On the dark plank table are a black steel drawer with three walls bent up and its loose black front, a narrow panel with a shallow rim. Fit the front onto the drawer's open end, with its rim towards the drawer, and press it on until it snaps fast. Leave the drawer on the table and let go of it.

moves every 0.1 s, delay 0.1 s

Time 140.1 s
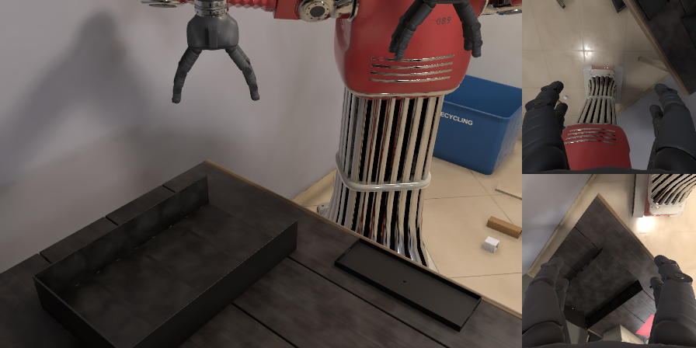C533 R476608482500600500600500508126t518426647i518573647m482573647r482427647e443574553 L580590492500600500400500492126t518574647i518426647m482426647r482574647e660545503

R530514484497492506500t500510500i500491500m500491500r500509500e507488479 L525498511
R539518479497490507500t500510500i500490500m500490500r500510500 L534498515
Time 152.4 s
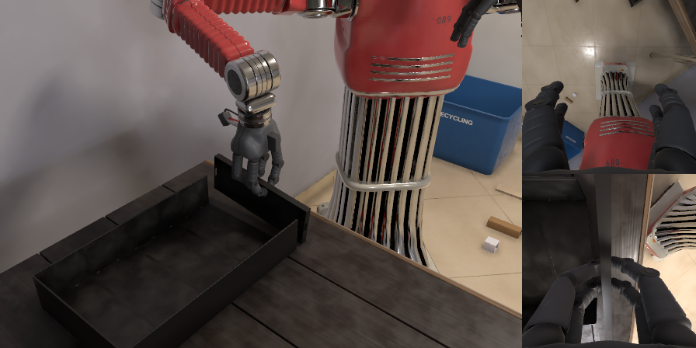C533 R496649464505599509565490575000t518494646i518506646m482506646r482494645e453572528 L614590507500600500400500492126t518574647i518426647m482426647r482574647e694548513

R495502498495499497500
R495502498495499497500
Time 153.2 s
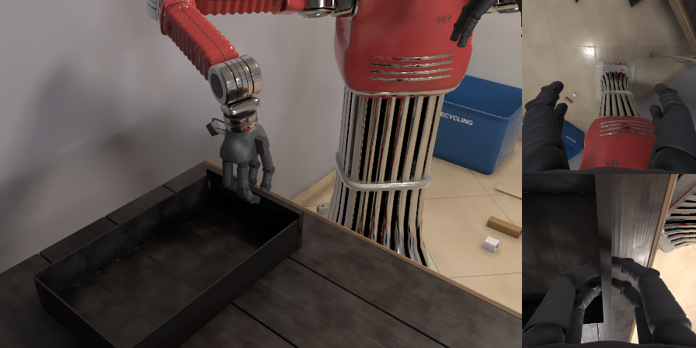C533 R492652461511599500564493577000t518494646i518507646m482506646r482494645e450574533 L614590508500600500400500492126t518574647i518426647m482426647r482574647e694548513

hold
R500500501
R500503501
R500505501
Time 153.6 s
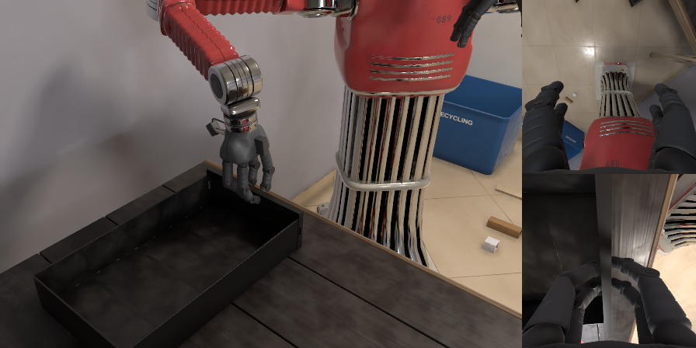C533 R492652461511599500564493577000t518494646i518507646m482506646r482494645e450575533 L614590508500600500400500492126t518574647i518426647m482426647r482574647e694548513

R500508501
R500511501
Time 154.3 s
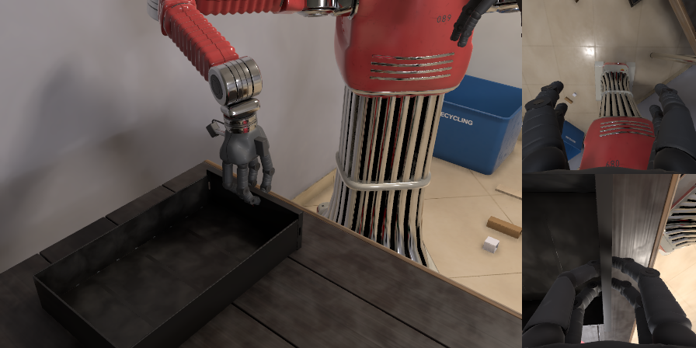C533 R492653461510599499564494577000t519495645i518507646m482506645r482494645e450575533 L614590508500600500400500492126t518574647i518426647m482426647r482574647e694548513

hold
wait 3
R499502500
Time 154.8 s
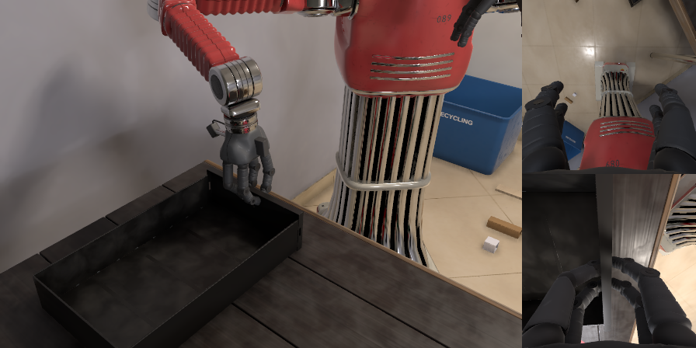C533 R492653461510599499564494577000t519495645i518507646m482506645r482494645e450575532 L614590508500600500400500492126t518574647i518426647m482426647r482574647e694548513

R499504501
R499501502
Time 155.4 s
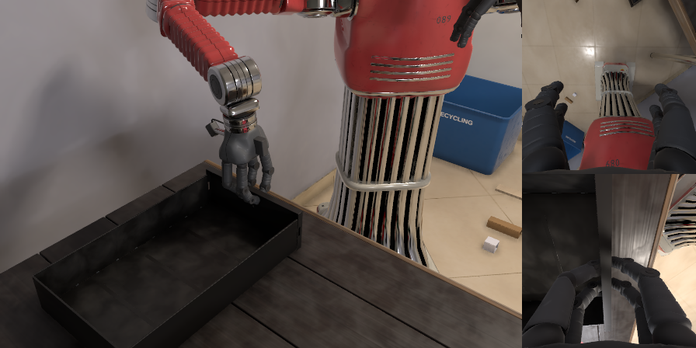C533 R492652461510599500564493577000t518494646i518507646m482506646r482494645e450575533 L614590507500600500400500492126t518574647i518426647m482426647r482574647e694548513

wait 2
R501499501
R501501501t500521488i500470481m500472482r500528482
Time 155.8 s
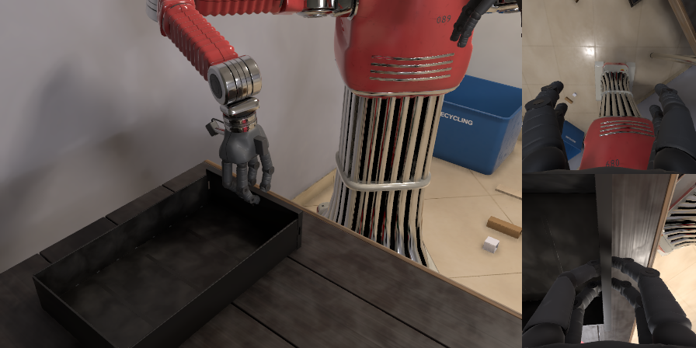C533 R492652461511599500564493577000t518494646i518507646m482506646r482494645e450575533 L614590507500600500400500492126t518574647i518426647m482426647r482574647e694548513

Rt500507496i500489495m500489495r500511495
R500500501t500499500i500500501m500500501r500500501
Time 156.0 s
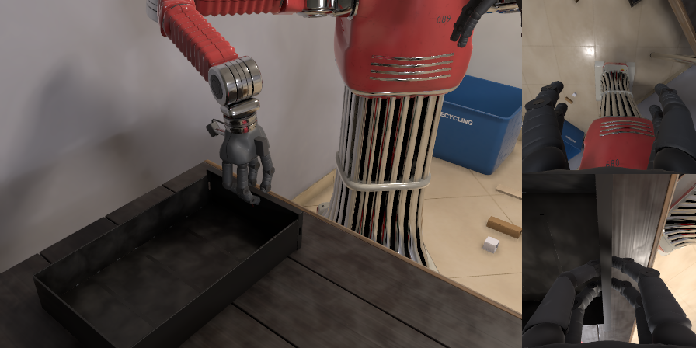C533 R492652461510599500564493577000t518494646i518507646m482506646r482494645e450575533 L614590507500600500400500492126t518574647i518426647m482426647r482574647e694548513

Ri500501500m500501500r500499500
hold
Rt500500499i500500499m500500499r500500499
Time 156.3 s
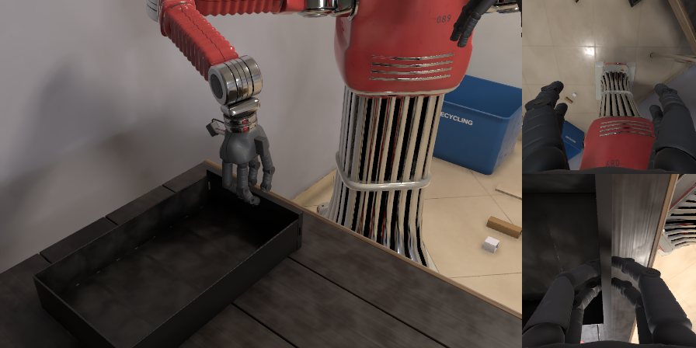C533 R492652461511599500564493577000t518492646i518509647m482508647r482492646e450575533 L614590508500600500400500492126t518574647i518426647m482426647r482574647e694548513

Rt500497499i500502499m500502499r500498499
Rt500492500i500507500m500507500r500493500
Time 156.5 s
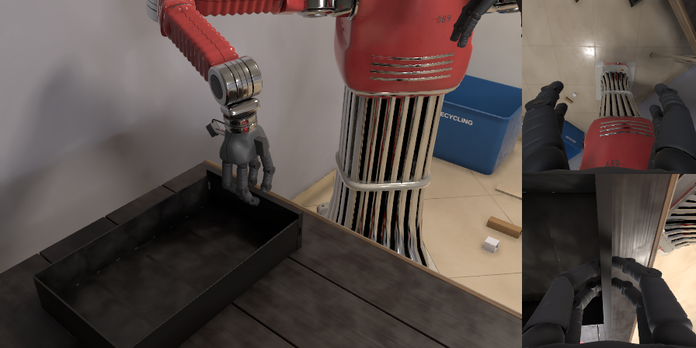C533 R492652461511599500564493577001t518492646i518509647m482509646r482491646e450575533 L614590507500600500400500492126t518574647i518426647m482426647r482574647e694548513

Rt500488501i500511500m500511501r500488501
Rt500488501i500512500m500512501r500487501
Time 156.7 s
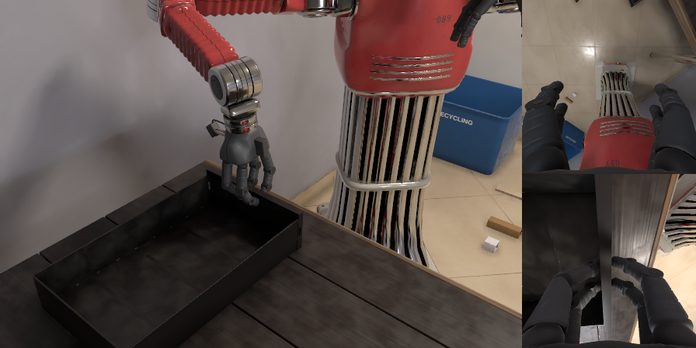C533 R492653461510599500564493577007t518489645i518511646m482511646r482489645e450575533 L614590507500600500400500492126t518574647i518426647m482426647r482574647e694548513

Rt500491500i500510500m500510500r500490500
Rt500495500r500494500
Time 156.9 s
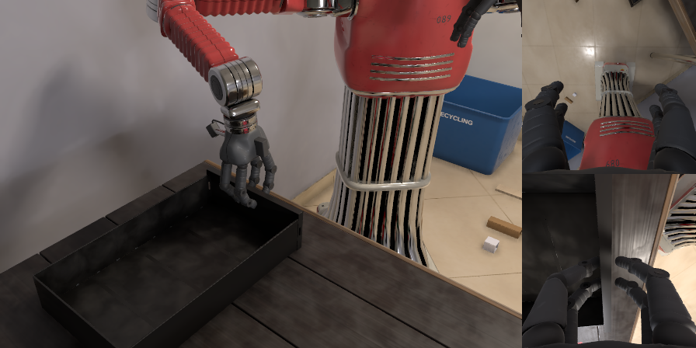C533 R492653461510599500564493577023t518480646i518519646m482518647r482481646e450575533 L614590507500600500400500492126t518574647i518426647m482426647r482574647e694548513

hold
hold
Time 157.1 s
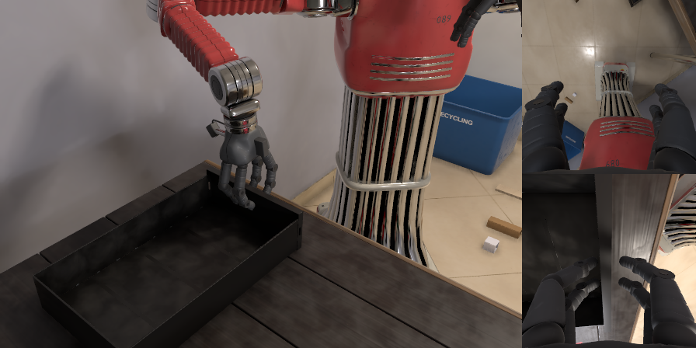C533 R492653461510599500564493577032t518476646i518524646m482523646r482476646e450575533 L614590507500600500400500492126t518574647i518426647m482426647r482574647e694548513

R500498500
R500493500
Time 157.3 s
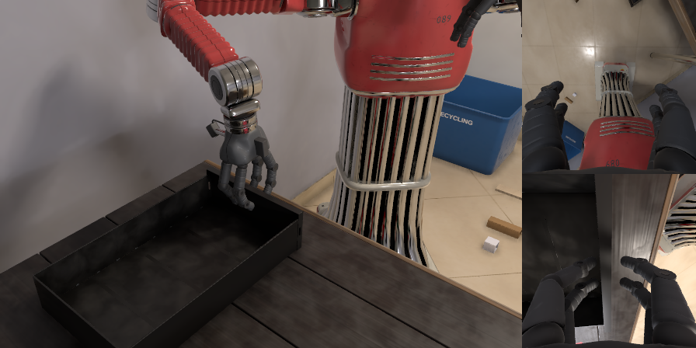C533 R492653461510599500564493577034t518475646i518525646m482524646r482475646e450575533 L614590507500600500400500492126t518574647i518426647m482426647r482574647e694548513

R499486500
R499478500
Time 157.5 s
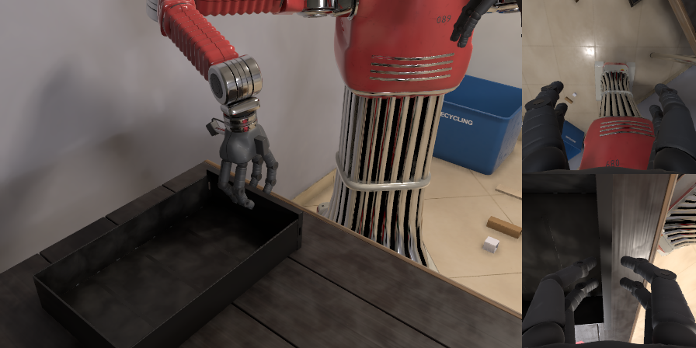C533 R492651461510599500564493577034t518475646i518525646m482524646r482475646e450575533 L614590507500600500400500492126t518574647i518426647m482426647r482574647e694548513

R500471500
R502461503
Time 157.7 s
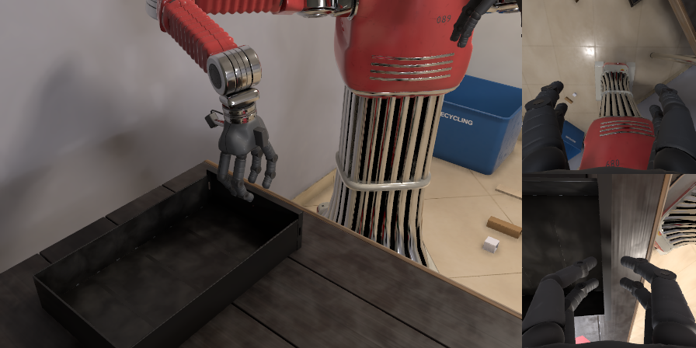C533 R492646461511599500564493577034t518475646i518525646m482524646r482475646e450574533 L614590507500600500400500492126t518574647i518426647m482426647r482574647e694548513

R505454506
R507455509e500489504
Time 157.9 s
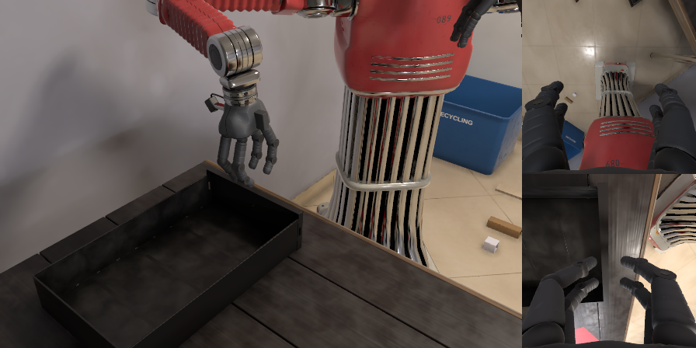C533 R493637462511599500564493577034t518475646i518525646m482524646r482475646e450573535 L614590507500600500400500492126t518574647i518426647m482426647r482574647e694548513

R508458510e500487505
R507467509
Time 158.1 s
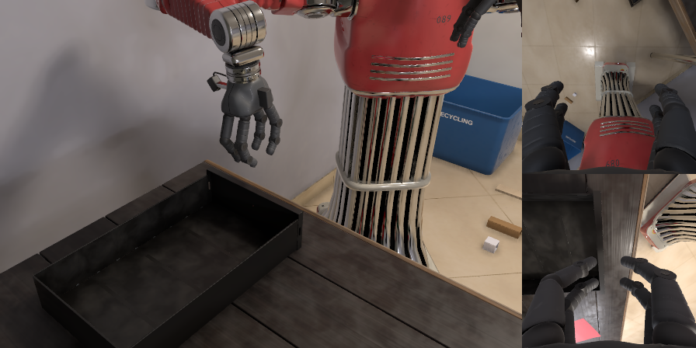C533 R494627464510599500564493577034t518475646i518525646m482524646r482475646e449571536 L614590507500600500400500492126t518574647i518426647m482426647r482574647e694548513

R505479507
R503489504
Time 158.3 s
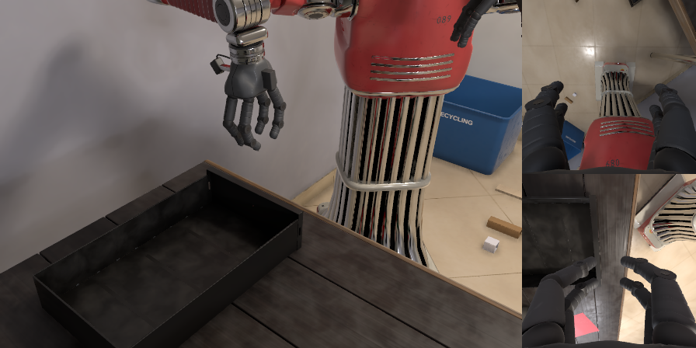C533 R496621465510599500564493577034t518475646i518525646m482524646r482475646e449568537 L614590508500600500400500492126t518574647i518426647m482426647r482574647e694548513

hold
hold
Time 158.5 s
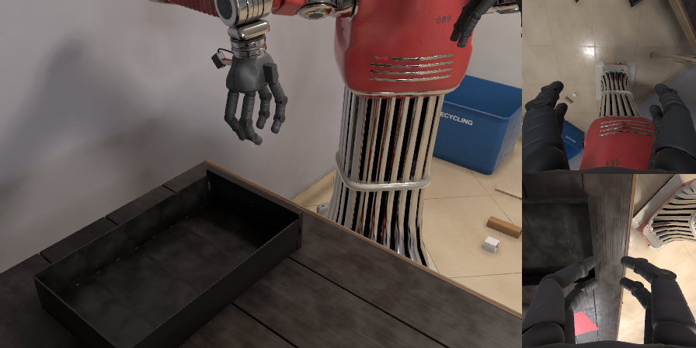C533 R496619466510599500564493577034t518475646i518525646m482524646r482475646e449568537 L614590507500600500400500492126t518574647i518426647m482426647r482574647e694548513

hold
hold
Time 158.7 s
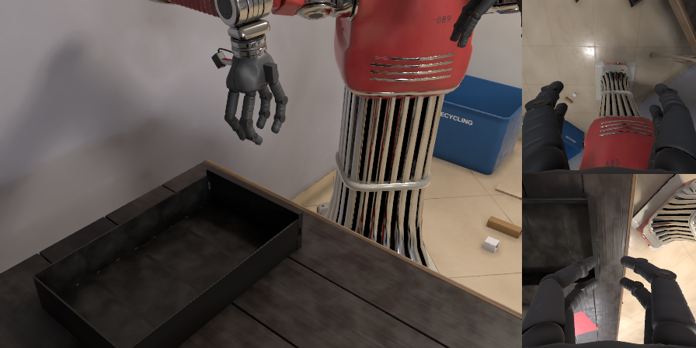C533 R496620466510599500564493577034t518475646i518525646m482524646r482475646e449568537 L614590507500600500400500492126t518574647i518426647m482426647r482574647e694548513

hold
hold
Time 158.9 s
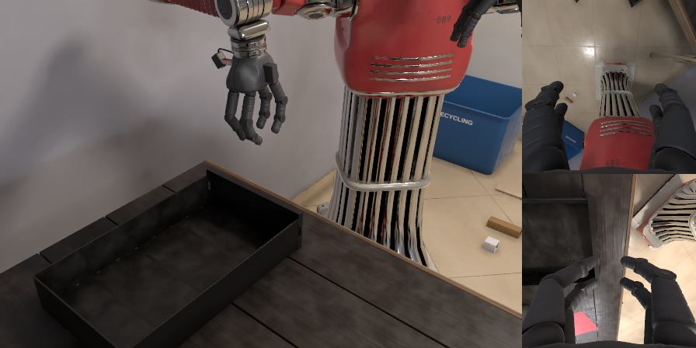C533 R496620466510599500564493577034t518475646i518525646m482524646r482475646e449568537 L614590507500600500400500492126t518574647i518426647m482426647r482574647e694548513

hold
hold
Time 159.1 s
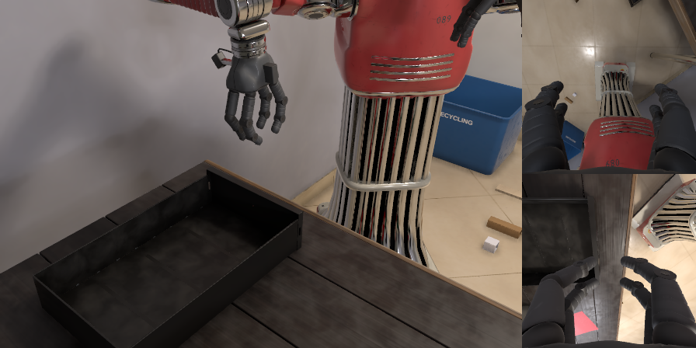C533 R496620466510599500564493577034t518475646i518525646m482524646r482475646e449568537 L614590507500600500400500492126t518574647i518426647m482426647r482574647e694548513

done
